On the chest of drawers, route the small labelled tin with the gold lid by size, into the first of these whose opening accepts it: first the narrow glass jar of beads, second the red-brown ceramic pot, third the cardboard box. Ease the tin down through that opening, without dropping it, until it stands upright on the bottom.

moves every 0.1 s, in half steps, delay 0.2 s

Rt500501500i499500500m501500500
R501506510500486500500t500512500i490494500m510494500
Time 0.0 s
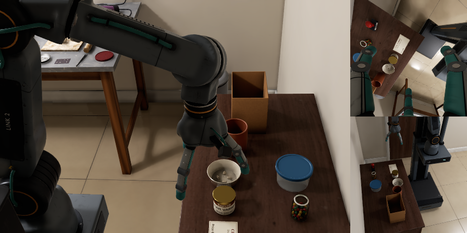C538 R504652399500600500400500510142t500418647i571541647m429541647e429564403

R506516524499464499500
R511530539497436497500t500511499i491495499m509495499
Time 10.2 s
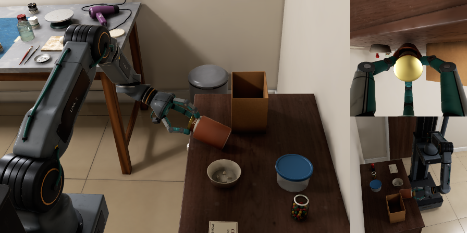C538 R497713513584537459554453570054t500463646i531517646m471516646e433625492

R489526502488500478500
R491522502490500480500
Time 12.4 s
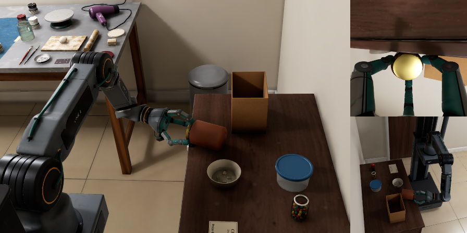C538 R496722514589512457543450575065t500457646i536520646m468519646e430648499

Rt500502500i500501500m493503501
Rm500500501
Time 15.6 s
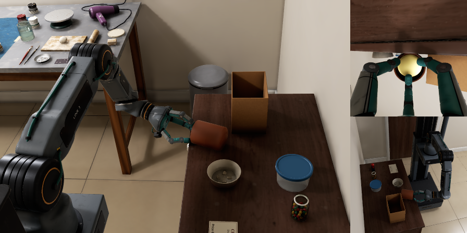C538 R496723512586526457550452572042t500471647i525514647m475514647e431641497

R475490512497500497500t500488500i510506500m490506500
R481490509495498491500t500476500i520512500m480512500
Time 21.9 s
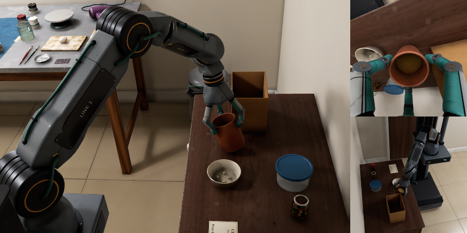C538 R524706500516598490578494562073t500455646i540523646m463521646e465603460

R529504484518498532500
R522502488513500523500
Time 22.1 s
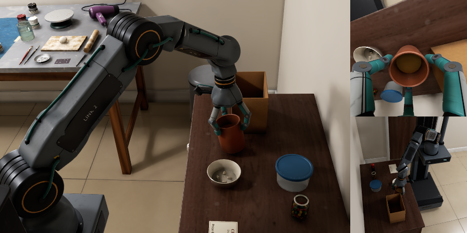C538 R527706499504600496578500562073t500455646i540523646m463521646e471607457

R510500493508500515500t500524494m531483488
hold
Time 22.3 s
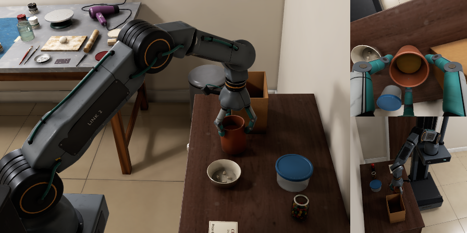C538 R529707498494600502578504563073t500455646i539524646m463521646e476610454

R499496499
hold
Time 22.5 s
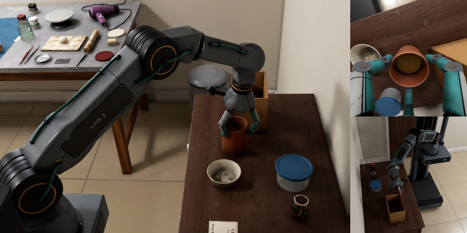C538 R531708497488599505577506563073t500455646i539524646m463521646e479613453

hold
hold
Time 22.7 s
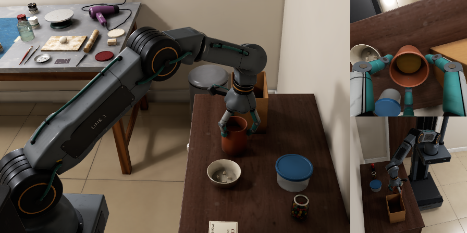C538 R531708497487599505577507563073t500455646i539524646m463521646e479614453

hold
R496496498
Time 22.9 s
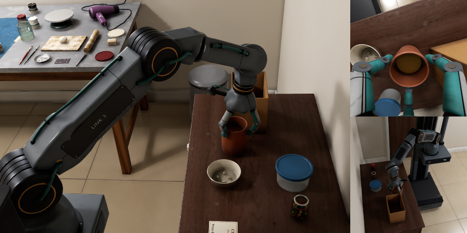C538 R531708497487599505577507563073t500455646i539524646m463521646e479614453

hold
hold
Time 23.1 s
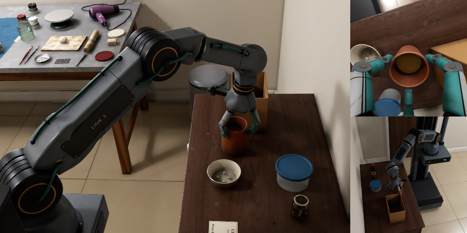C538 R531708497487599505577507563073t500455646i539524646m463521646e479614453

hold
Rm532484488
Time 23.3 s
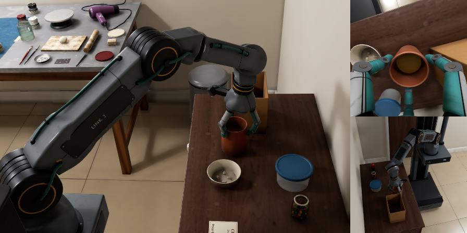C538 R530708497487599505577507563073t500455646i539524646m463521646e479613453

hold
hold
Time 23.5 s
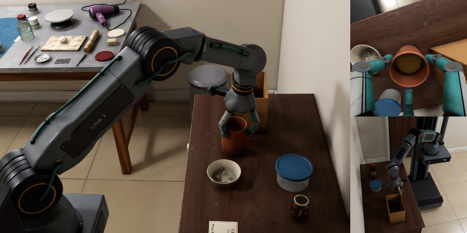C538 R530708497487599505577507563073t500455646i539524646m463521646e479613453

R499500499499500499500
R497504500
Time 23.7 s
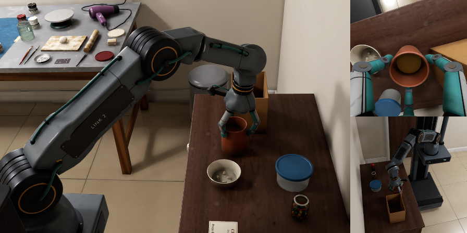C538 R530708497487599505577507563073t500455646i539524646m463521646e479613453

R497508500
R497508500499500499500t500519496i475486493m524488492
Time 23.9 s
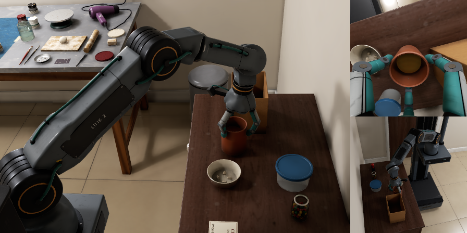C538 R530708497487599505577507563073t500455646i539523646m463521646e479613453

R499506499t500506499i491495499m509496499
Rt500499500i501500500m499500500
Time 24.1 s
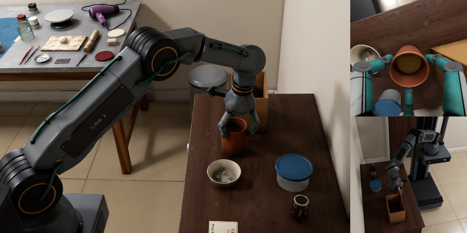C538 R530709497488599505577507563073t500455646i540523646m463521646e479614453

Rt500497500i503502500m497501500
Rt500495500i504503500m496502500
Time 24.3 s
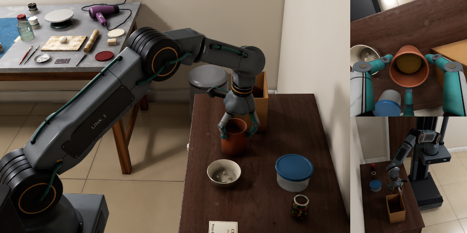C538 R530710497488599504577506563073t500455646i540523646m463522647e479614453

Rt500489500i510506500m488507500
Rt500491500i508504500m490506500
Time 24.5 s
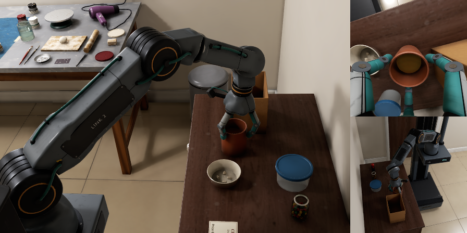C538 R530710497488599504577506563077t500453646i542524646m461522647e479614453

Rt500495500i504502500
Rm498501500
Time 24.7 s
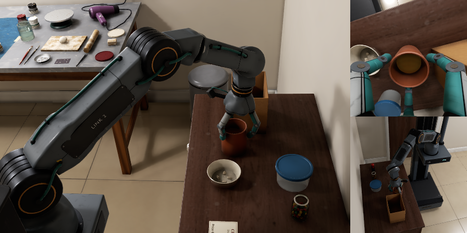C538 R530710497488599504577506563085t500449646i545527647m458524647e479614453

hold
hold
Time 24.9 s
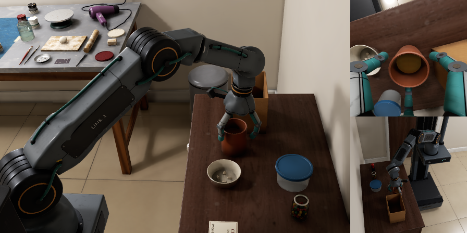C538 R530710497488599504577506563097t500443646i549529647m451528647e479614453

hold
R497482500
R497464500
R493440498500500497500
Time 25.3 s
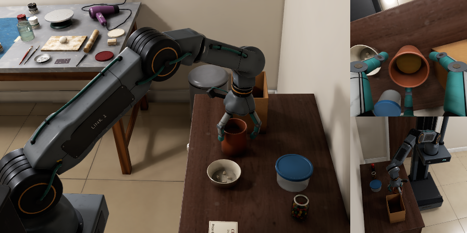C538 R530710497488599504577507563097t500444646i549529647m451528647e479614453

R489426494499500493500
R481414485498500491500
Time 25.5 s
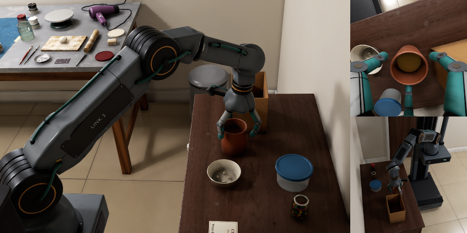C538 R530707497488599504577506563097t500444646i549529647m451528647e479613453

R474406478495500488500
R467410473495500488500
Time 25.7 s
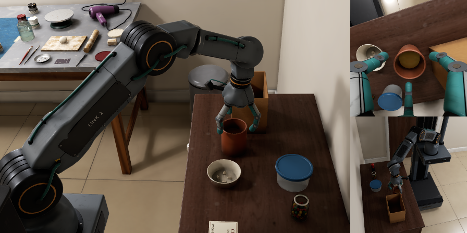C538 R529701496490599504577505563097t500444646i549529647m451528647e477609452

R464418473495500488500
R467434473496500490500
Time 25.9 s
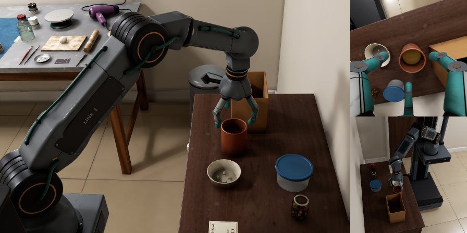C538 R527693494494600503578503563097t500444646i549529647m451528647e473603450

R473448476496500493500
R482468484497500494500
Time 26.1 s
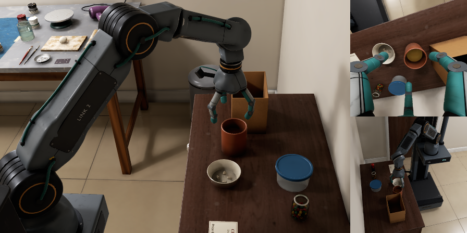C538 R524686492497600502578501563097t500444646i549529647m451528647e468597448

hold
R496494498
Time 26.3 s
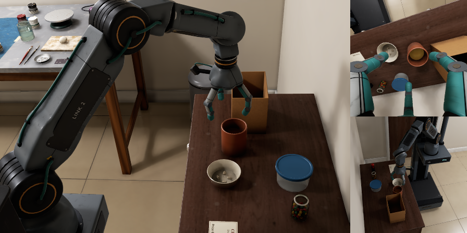C538 R522682490500600501578500563097t500444646i549529647m451528647e465592446

hold
hold
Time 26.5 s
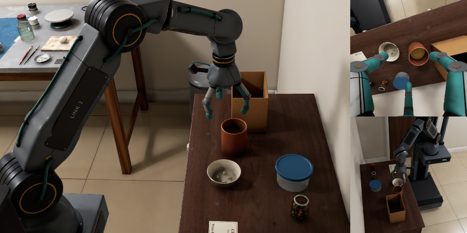C538 R522681490500600500578499563097t500444646i549529647m451528647e463590445

hold
hold
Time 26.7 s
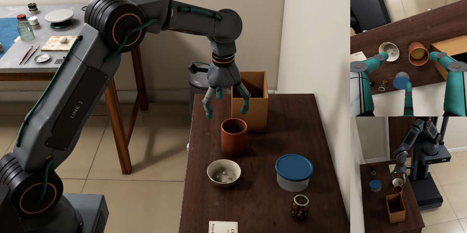C538 R522681490500600500578499563097t500444646i549529647m451528647e463590445

hold
hold
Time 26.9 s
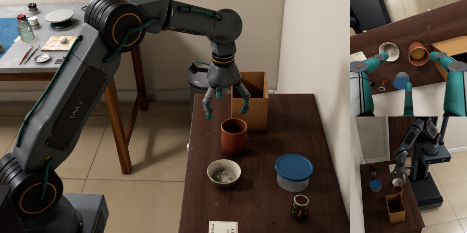C538 R522681490500600500578500563097t500444646i549529647m451528647e463590445

hold
hold
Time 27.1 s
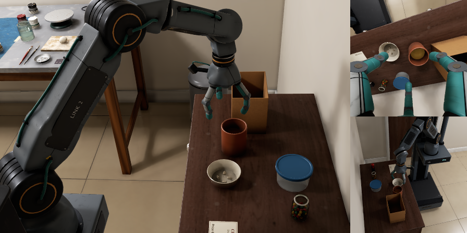C538 R522681490500600500578500563097t500444646i549529647m451528647e463590445

hold
hold
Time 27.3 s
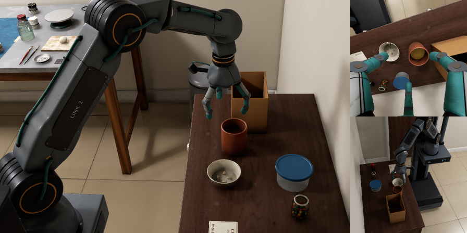C538 R522681490500600500578500563097t500444646i549529647m451528647e463590445

done
